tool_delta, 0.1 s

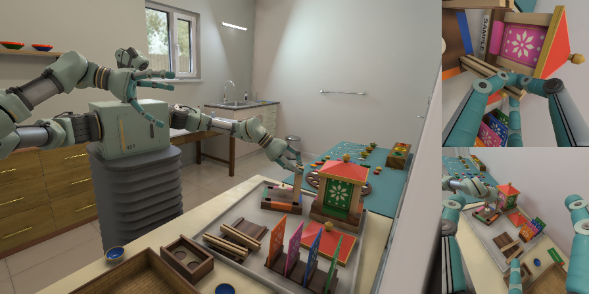R -153 57 665, 95 28 13, 6 23 -97, 142, tips 0 -82 147, 71 41 147, -71 41 147. L 302 337 817, 77 59 -26, 64 -67 38, 11, tips 0 7 145, 6 -1 145, -22 -15 146. Base. Camera 521, 0 30 96, 100 -1 0

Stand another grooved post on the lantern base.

R500500500 L501498500499500499511t500477484i470514474m534522476 B500500500
